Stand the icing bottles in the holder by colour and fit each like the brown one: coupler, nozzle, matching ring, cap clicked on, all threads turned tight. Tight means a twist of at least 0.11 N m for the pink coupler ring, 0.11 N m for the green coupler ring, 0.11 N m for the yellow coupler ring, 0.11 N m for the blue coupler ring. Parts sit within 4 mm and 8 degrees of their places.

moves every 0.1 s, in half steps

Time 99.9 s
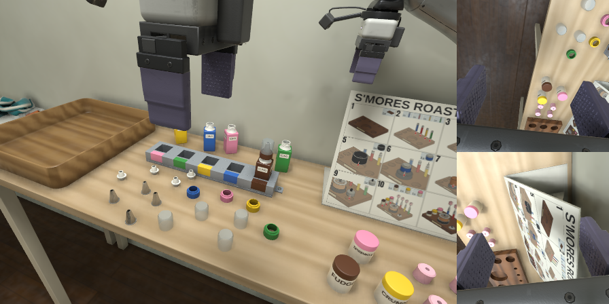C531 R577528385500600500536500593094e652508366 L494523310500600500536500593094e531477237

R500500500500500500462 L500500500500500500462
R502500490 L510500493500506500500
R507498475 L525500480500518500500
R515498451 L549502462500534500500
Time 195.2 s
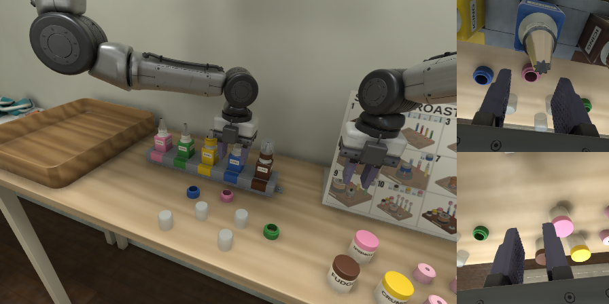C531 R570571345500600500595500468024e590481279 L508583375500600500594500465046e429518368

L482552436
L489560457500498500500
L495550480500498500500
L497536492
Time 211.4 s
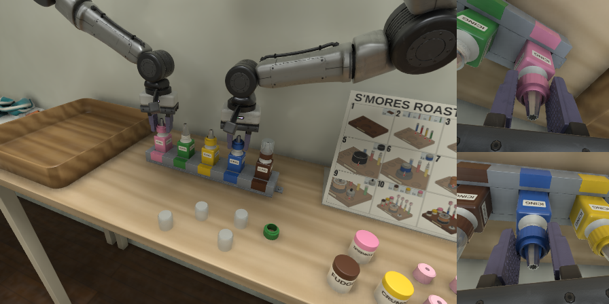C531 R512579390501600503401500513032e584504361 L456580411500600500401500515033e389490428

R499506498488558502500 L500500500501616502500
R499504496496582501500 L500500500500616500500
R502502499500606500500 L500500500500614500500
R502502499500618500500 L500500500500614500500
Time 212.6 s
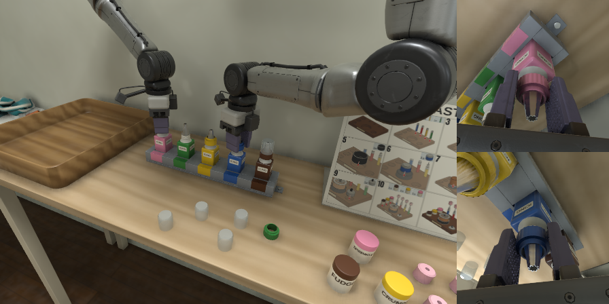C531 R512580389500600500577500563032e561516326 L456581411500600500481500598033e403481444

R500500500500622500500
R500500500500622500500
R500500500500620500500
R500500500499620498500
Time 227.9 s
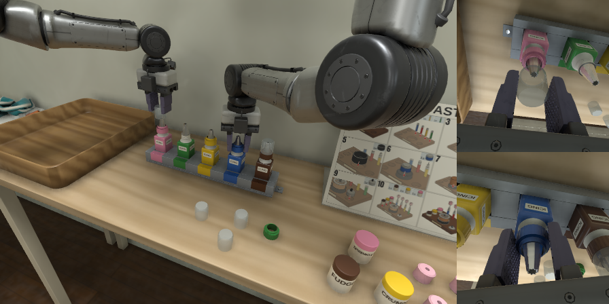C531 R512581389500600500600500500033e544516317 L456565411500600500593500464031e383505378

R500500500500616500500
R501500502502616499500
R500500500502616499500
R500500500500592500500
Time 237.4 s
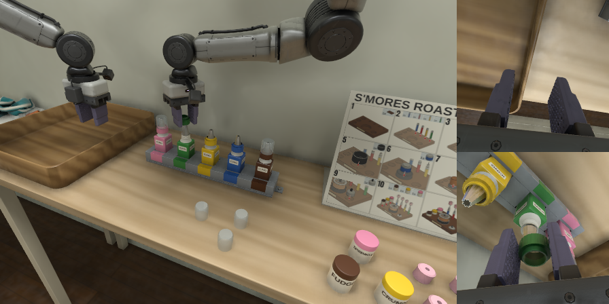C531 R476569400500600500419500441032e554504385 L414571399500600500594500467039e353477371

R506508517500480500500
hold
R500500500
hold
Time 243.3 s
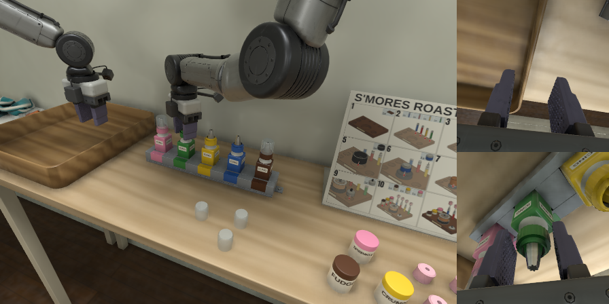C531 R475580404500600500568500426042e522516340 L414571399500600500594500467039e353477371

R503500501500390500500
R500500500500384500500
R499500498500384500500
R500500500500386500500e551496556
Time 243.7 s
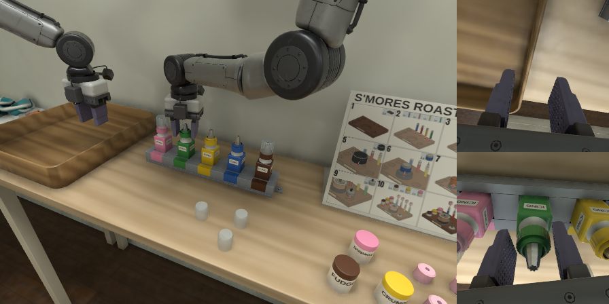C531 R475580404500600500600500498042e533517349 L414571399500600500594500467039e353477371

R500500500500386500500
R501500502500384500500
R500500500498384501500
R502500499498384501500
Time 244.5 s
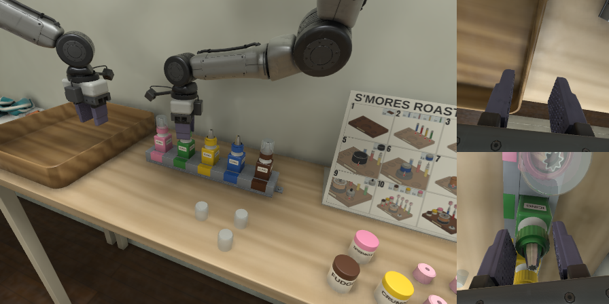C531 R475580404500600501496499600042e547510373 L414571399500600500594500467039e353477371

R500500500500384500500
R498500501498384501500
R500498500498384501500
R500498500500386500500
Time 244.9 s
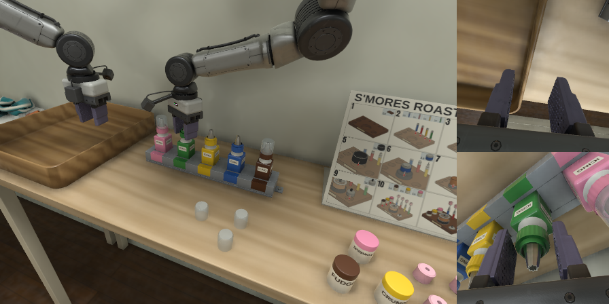C531 R475580404500600500425500566042e549504385 L414571399500600500594500467039e353477371

R500498500500386500500
R500500500500384500500
R500500500500384500500e485458556
R500500500500384500500
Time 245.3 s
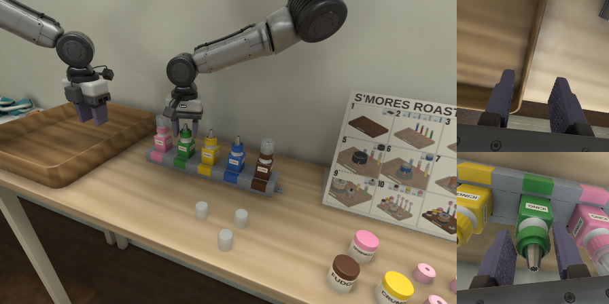C531 R475580404500600500400500490042e547497396 L414571399500600500594500467039e353477371

R499498503500386500500
R500500500500392500500e490478525
R500500500500430500500
hold
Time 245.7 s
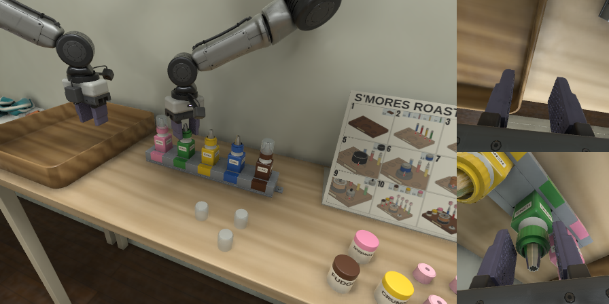C531 R475580404500600500424500435042e545491402 L414571399500600500594500467039e353477371

R500498500500496500500
R500498500500500500487
R500500500
hold
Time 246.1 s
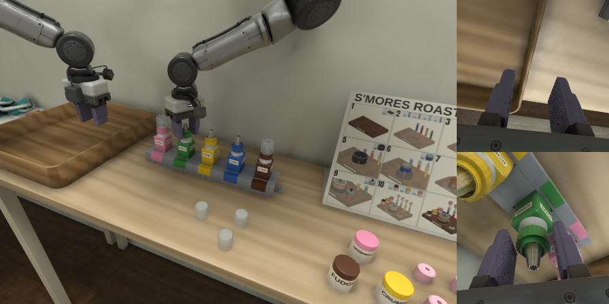C531 R475580404500600500424500435042e545491402 L414571399500600500594500467039e353477371

hold
hold
hold
R500500500500506500500
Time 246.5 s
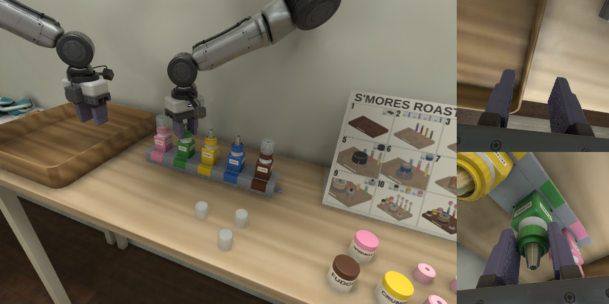C531 R475580404500600500424500435033e545491402 L414571399500600500594500467039e353477371

R500500500500544500500
R500500500500588500500
R500500500500612500500
R500500500500614500500
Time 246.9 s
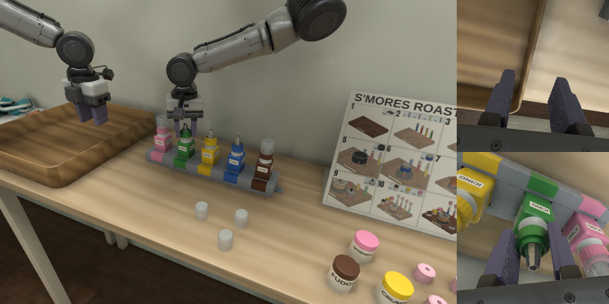C531 R475580404500600500401500489033e547496396 L414571399500600500594500467039e353477371

R500500500500614500500
R500500500500616500500
R500500500500616500500
R500500500500616500500
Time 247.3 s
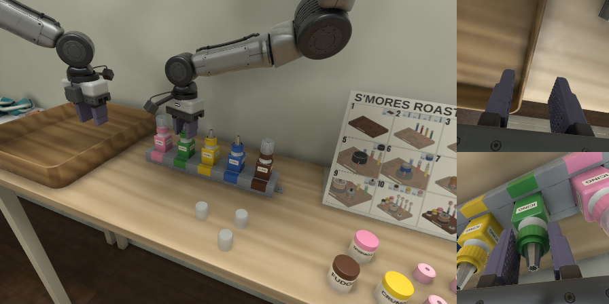C531 R475580404500600500418500557033e548504385 L414571399500600500594500467039e353477371

R500500500500616500500
R500502500500616500500
R500500500500614500500
R500500500500614500500
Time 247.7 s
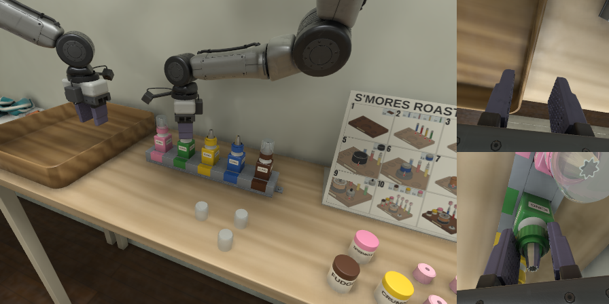C531 R475580404500600500494500600033e547510373 L414571399500600500594500467039e353477371

R500500500500616500500
R498500501500616500500
R498500501502616499500
R498500501502616499500
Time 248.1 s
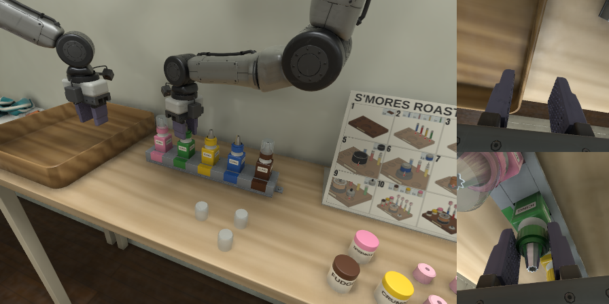C531 R475580404500600500561500579033e541515361 L414571399500600500594500467039e353477371

R500500500500616500500
R500500500500614500500e463510447
R500500500500616500500
R500500500502616499500
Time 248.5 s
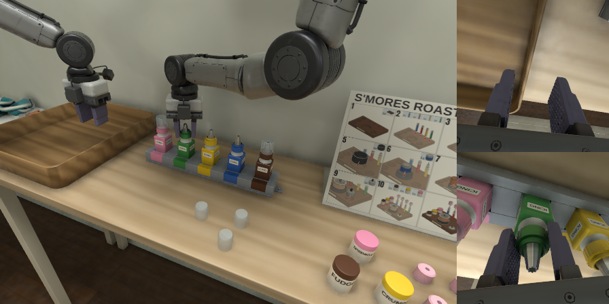C531 R475580404500600500600500499033e533517349 L414571399500600500594500467039e353477371

R500500500502616499500
R500500500500614500500
R500500500500614500500e451492464
R500500500500608500500e469494479
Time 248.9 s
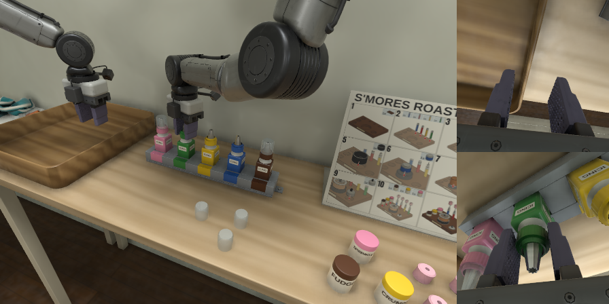C531 R475581404500600500569500427033e522516340 L414571399500600500594500467039e353477372

R500500500500572500500
hold
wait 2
R500500500500500500510
R500500500500500500509
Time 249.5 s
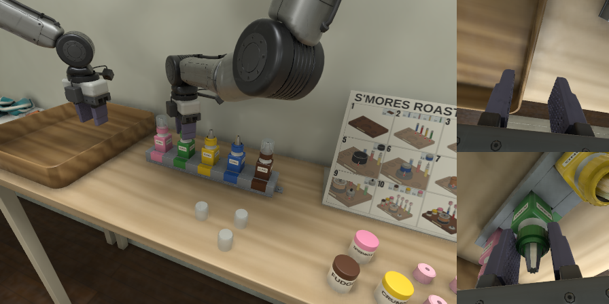C531 R475581404500600500551500414033e520516338 L414571399500600500594500467039e353477371

hold
hold
hold
hold
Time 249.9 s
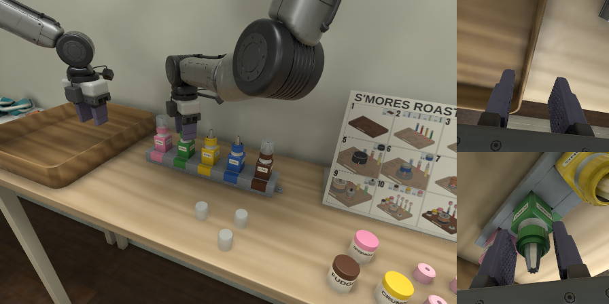C531 R475581404500600500551500414042e520516338 L414571399500600500594500467039e353477371

R500500500500476500500
R500500500500432500500e539506527
R501500502500398500500
R503500501500386500500
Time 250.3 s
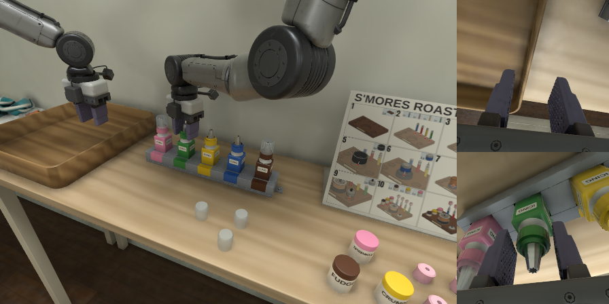C531 R475580404500600500586500449042e526516343 L414571399500600500594500467039e353477371

R500500500500384500500e556504551
R499500498500384500500
R501500502500384500500
R500500500498384501500
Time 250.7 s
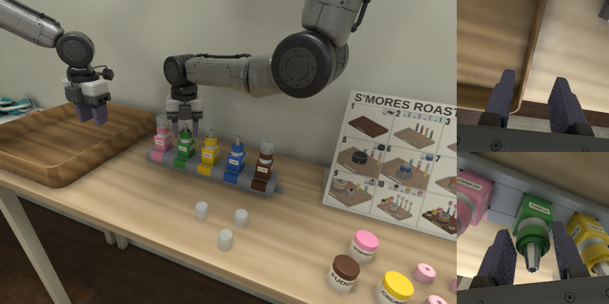C531 R475581404500600500596500528042e536517353 L414571399500600500594500467039e353477372

R500500500498384501500e541486562
R500500500500386500500
R501500502500386500500
R498500501498384501500
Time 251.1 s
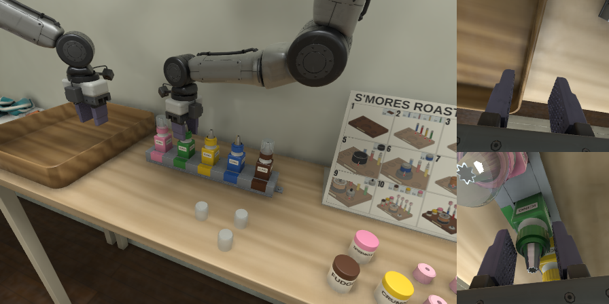C531 R475581404500600500546500589042e544514365 L414571399500600500594500467039e353477371

R500500500498384501500
R500500500500384500500
R500500500500386500500e518472564
R498498501500384500500
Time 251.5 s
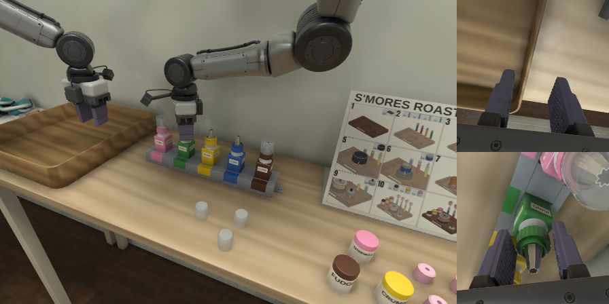C531 R475581404500600500466500594042e547509377 L414571399500600500594500467039e353477371

R501498502500384500500
R500498500498384501500
R500500500498386501500
R500500500500386500500
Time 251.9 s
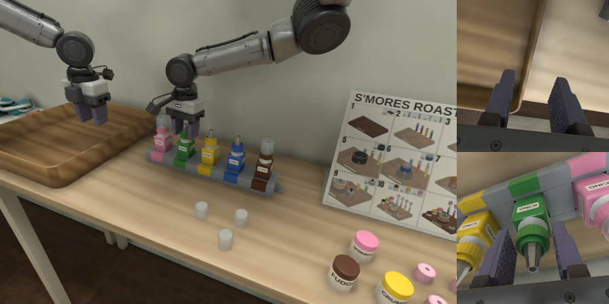C531 R475581404500600500408500540042e548502389 L414571399500600500594500467039e353477371

R500500500500384500500
R500500500500384500500
R498500501500384500500
R500498500500386500500e486470532
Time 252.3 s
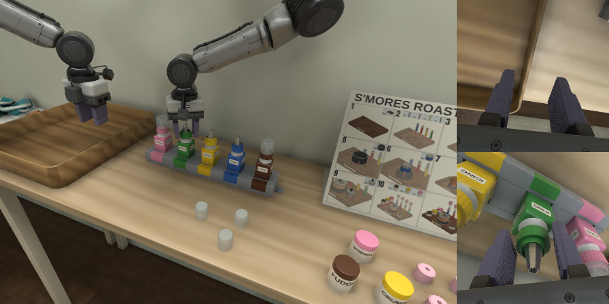C531 R475581404500600501408500460042e546495399 L414571399500600500594500467039e353477372

R500498500500410500500
R502500499500452500500e498494505
hold
hold
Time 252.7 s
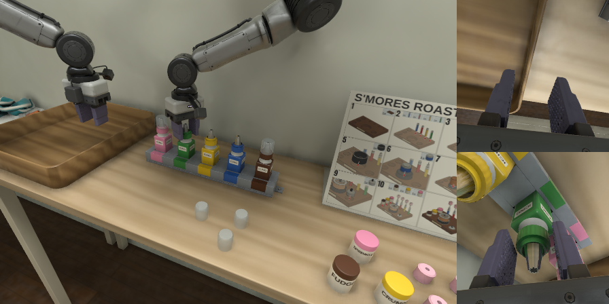C531 R475581404500600501425500434042e545492401 L414571399500600500594500467039e353477371

R500500500500502500488
hold
hold
hold
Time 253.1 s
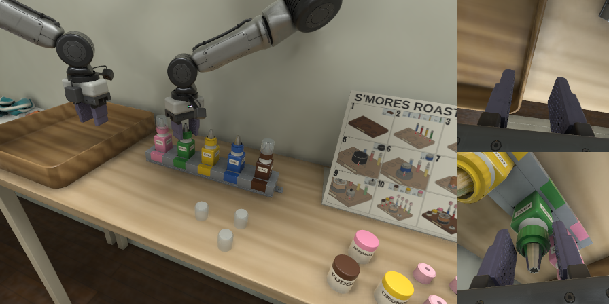C531 R475581404500600501425500434038e545492401 L414571399500600500594500467039e353477371

hold
hold
R500500500500524500500
R498500501500568500496
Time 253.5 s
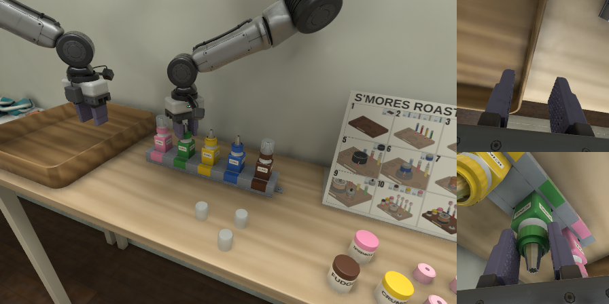C531 R475581404500600501418500443033e545493400 L414571399500600500594500467039e353477371

R500500500498602501500
R500500500498614501500
R500500500500614500500
R498500501500616500500
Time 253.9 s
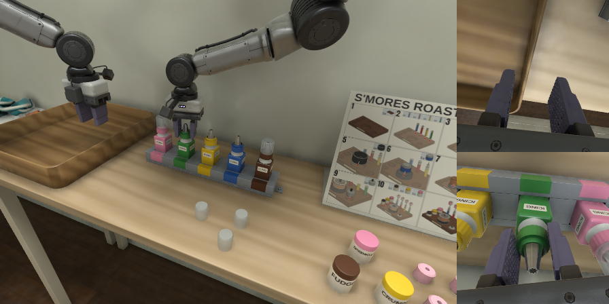C531 R475581404500600500402500519033e548500391 L414571399500600500594500467039e353477371

R500500500500616500500
R500500500500616500500
R500500500502616499500
R498500501502616499500
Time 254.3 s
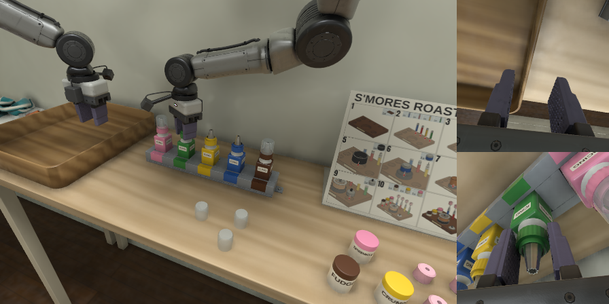C531 R475581404500600500447500585033e548507380 L414571399500600500594500467039e353477371

R498500501500614500500
R498500501501614502500
R500500500501616502500e483524445
R500500500502616499500
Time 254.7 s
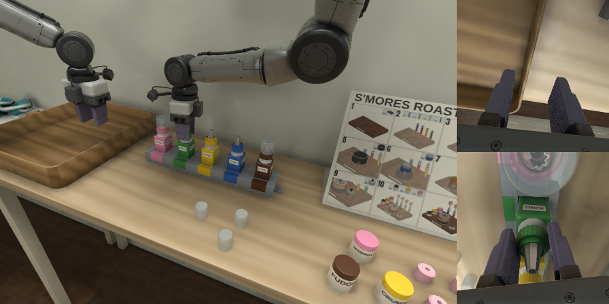C531 R475581404500600500525500597033e545513368 L414571399500600500594500467039e353477371

R500500500500616500500
R498500501500616500500
R500500500500616500500
R500500500500616500500
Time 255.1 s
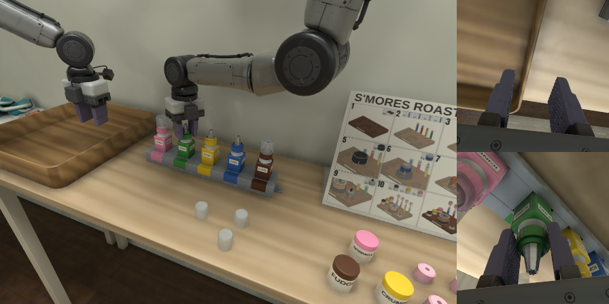C531 R475581404500600500588500548033e538516356 L414571399500600500594500467039e353477371

R500500500500614500500e459506449
R500500500500614500500
R500500500500616500500
R498500501502618499500
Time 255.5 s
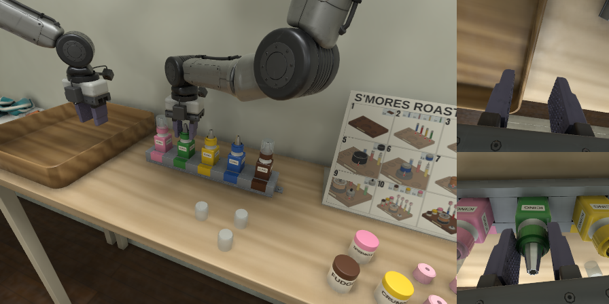C531 R475581404500600500598500480032e528517345 L414571399500600500594500467039e353477371

R500500500500616500500e445494458
R500500500500616500500e461494473
R500500500500592500500e478496484
R500500500502550499507
